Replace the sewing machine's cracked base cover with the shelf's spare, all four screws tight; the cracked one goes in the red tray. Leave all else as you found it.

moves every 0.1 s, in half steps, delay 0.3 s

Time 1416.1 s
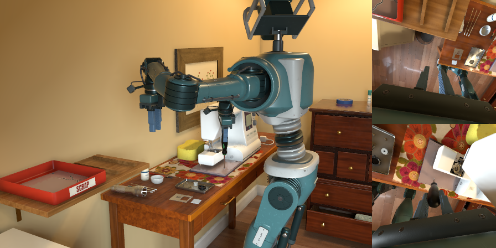C512 R540609680501597526473475593025e570527727 L470573573500600501547500588024e494531503

R500506502499478494500
R500506502
hold
hold
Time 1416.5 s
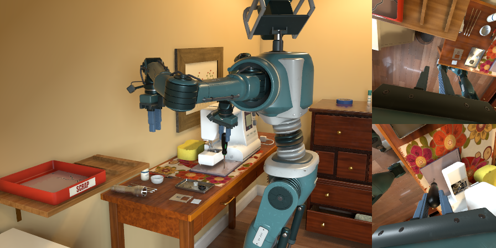C512 R541610680501597526424484563025e569524727 L470573573500600501547500588024e494531503

R500504502499544512500
R500504502500590524500
R500504502501606530500
R500504502501608530500
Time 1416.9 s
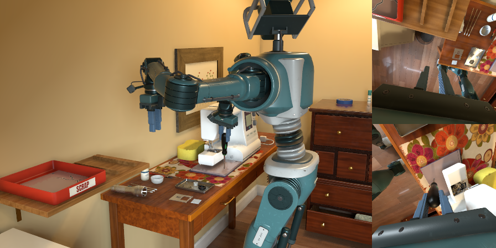C512 R541610680501597526432482571025e569525727 L470573573500600501547500588024e494531503

R500504504501608530500
R502504504501608530500e513522507
R502504504501608530500
R502504502501608528500
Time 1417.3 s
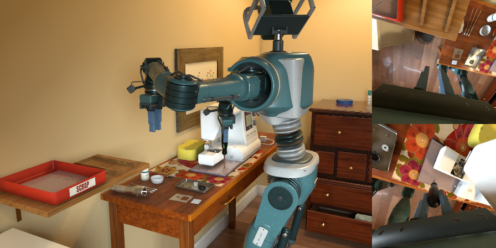C512 R540610680501596526508474596025e571530728 L470573573500600501547500588024e494531503

R502504502499608528500
R502504504499608530500e514524503
R502506502501608530500
R502506502501608528500
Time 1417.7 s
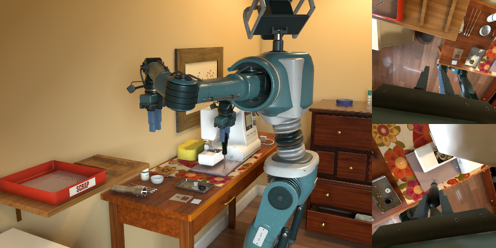C512 R541610680501596527572481567025e573534729 L470573573500600501547500588024e494531503

R502506502499608530500
R502506502499608530500e512520501
R502506500499608530500
R502506500501608528500
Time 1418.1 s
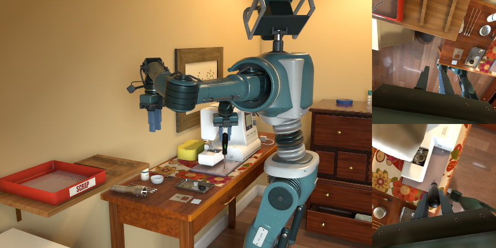C512 R541610680501596527600501494025e575539730 L470573573500600501547499588024e494531503

R502506500501606528500
R502506500499606530500
R502506500499608530500
R500506500499608528500e510520499
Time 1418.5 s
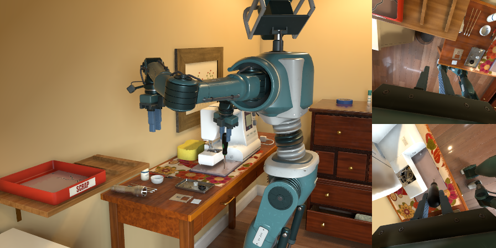C512 R541610680501596527555522419025e578545730 L470573573500600501547500588024e494531503

R500506500501608528500
R502506500501608528500
R502506500501608530500
R500506500499608528500
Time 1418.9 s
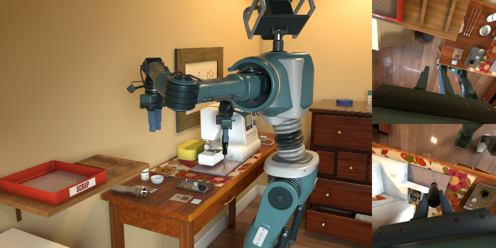C512 R541610680501596526475526407025e579550729 L470573573500600501547500588024e494531503

R500506500499608528500
R500506500501608528500e510526495
R500506500501608528500
R498504502498602526500
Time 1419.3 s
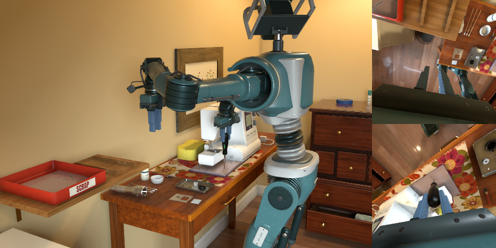C512 R541610680500597526417515446025e581555729 L470573573500600501547500588024e494531503

R500502502499564516500
R500498502498516502500
R502498502499460488500
R502498500498418476500e487460511
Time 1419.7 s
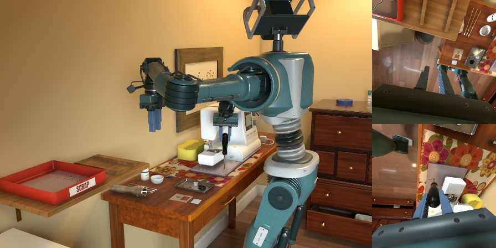C512 R541610680500596526402495519025e583561727 L470573573500600501547500588024e494531503

R502498500499398472500e481446512
R502498500499394470500
R502500502499394470500
R502500502499394472500
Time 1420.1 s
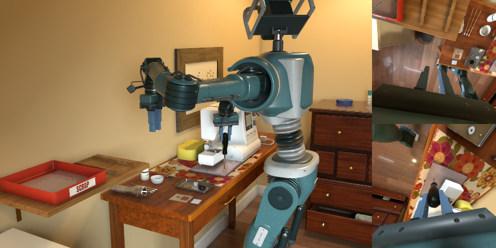C512 R541609680501597526405509469025e581554729 L470573573500600501547500588024e494531503

R502500502497396472500e492472503
R500498502499396470500
R500498502499394470500
R500500502499394470500
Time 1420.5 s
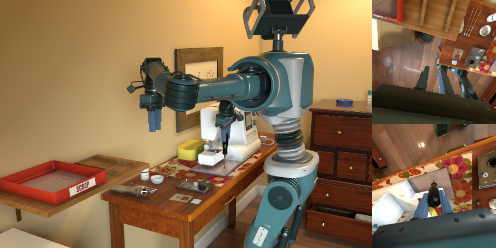C512 R542609680500597526459524412025e579548730 L470573573500600500547500588024e494531503

R500500502497394472500
R498500502497394472500e492470501
R498500500499394472500
R498498500499394470500
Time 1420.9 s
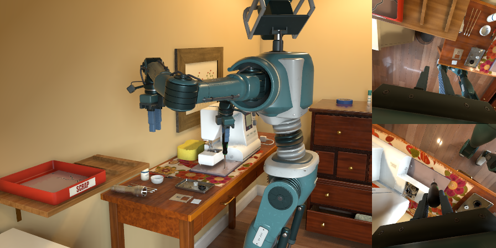C512 R542609680501597526540523411025e578544730 L470573573500600501547500588024e494531503

R498498500499394470500
R498500500497394472500
R498500500497394472500
R498498500499394472500
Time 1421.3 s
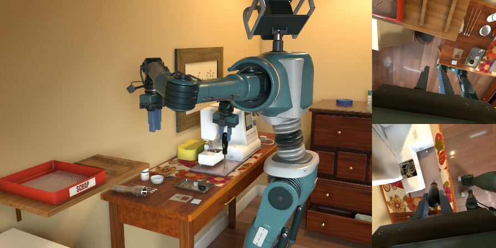C512 R541609681501597526595507468025e575538730 L470573573500600501547500588024e494531503

R498498498499394472500
R498500498499394470500
R498500498499394470500
R498500498499394470500
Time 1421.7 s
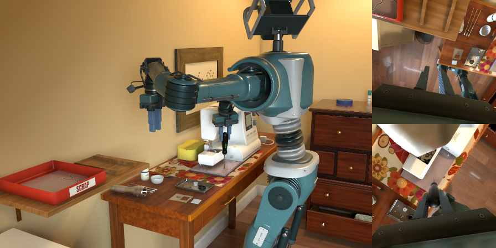C512 R541609680500597526588487546025e574534729 L470573573500600501547500588024e494531503

R500500498497394472500
R500500498497394472500
R500500498499394470500
R500500498499394470500
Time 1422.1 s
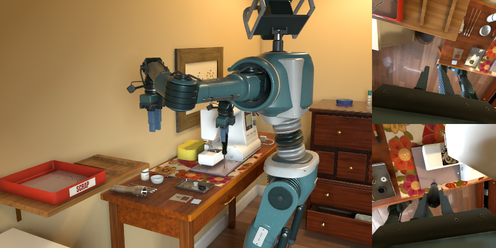C512 R540609680501597526524475594025e572530729 L470573573500600501547500588024e494531503

R500500498499394472500e487474491
R502500500500402474500
R500504500498438482500
R500506502499478494500
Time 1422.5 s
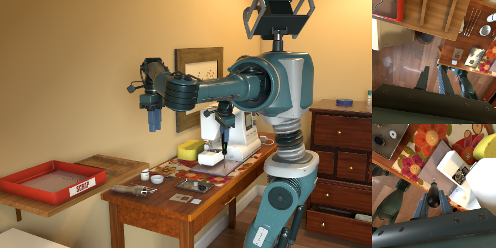C512 R540609680501597526445479581025e569526727 L470573573500600501547500588024e494531503

R500506502500496500500
hold
hold
R500504502
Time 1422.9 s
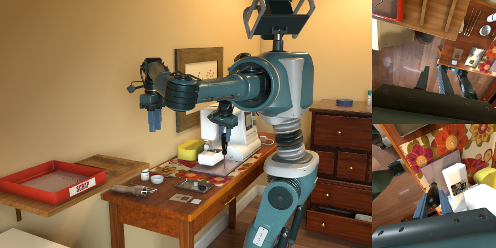C512 R541610680501597526423484562025e569524726 L470573573500600501547500588024e494531503

R502506502500508502500
R502506502501546512500
R500504504500586524500
R500504504501604528500
R500504504501608528500
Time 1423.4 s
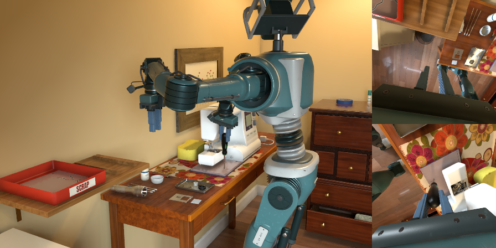C512 R541610680501596526427482566025e569524726 L470573573500600501547500588024e494531503

R500506504501608530500
R502506504501610530500e513522507
R502504504501610530500
R502504504501608528500
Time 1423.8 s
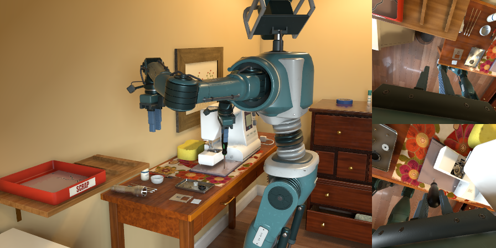C512 R541610680501596526507474596025e572530728 L470573573500600501547499588024e494531503

R502506504501608528500
R502506504501608530500
R502504502501608530500e512522505
R502506502501610528500
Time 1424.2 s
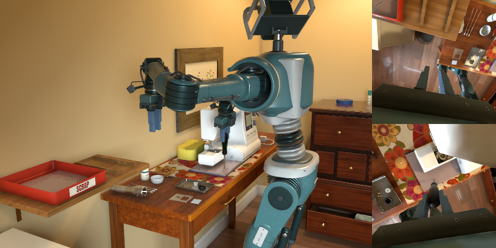C512 R541610680501597526572481567025e573534729 L470573573500600501547500588024e494531503

R502506502501610528500
R504504502501604528500
R504502502500578522500
R502498502499552514500
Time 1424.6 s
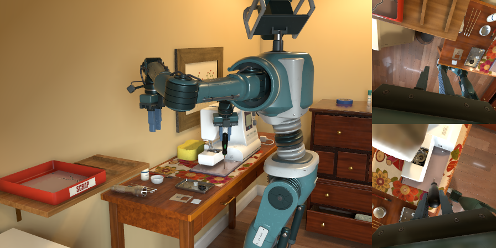C512 R541609680501596526599503484025e576540730 L470573573500600501547500588024e494531503

R500496500499540510500e504502502
R500494500501536508500
R502494498501522506500
hold
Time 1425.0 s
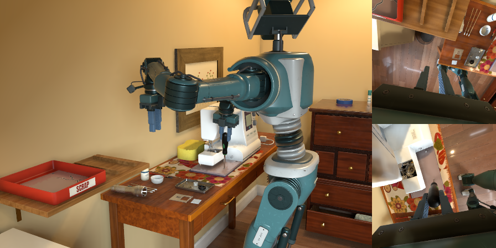C512 R541609681501597526580515442025e578543730 L470573573500600501547500588024e494531503

hold
hold
R498480496501464490500
R491460489500430480500
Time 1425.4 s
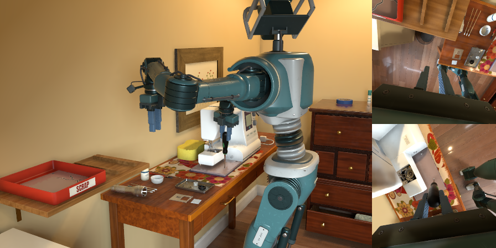C512 R542608680501597526574517435025e578543730 L470573573500600501547500588024e494531503

R470444475499418472500
R449438465499420468500
R436436462497422468500
R433442468495428468500
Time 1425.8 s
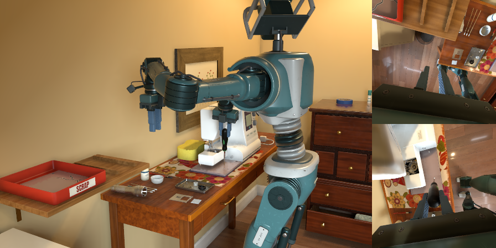C512 R539601678502596526595506471025e572537729 L470573573500600500547500588024e494531503

R423458493493442472500
R414476522490456477500e470464475
R407490543488464479500e476466478
R404494553488468481500e474484476
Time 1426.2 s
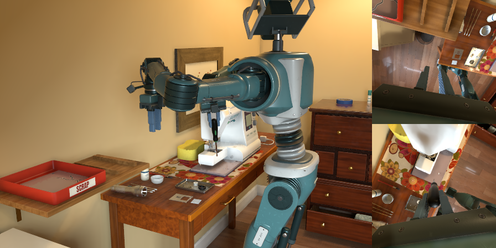C512 R526590672510596527597485518025e560531722 L470573573500600500547500588024e494531503

R403498555486472481500
R405502557486472481500
R426510553484466481500
R452520551480458484500
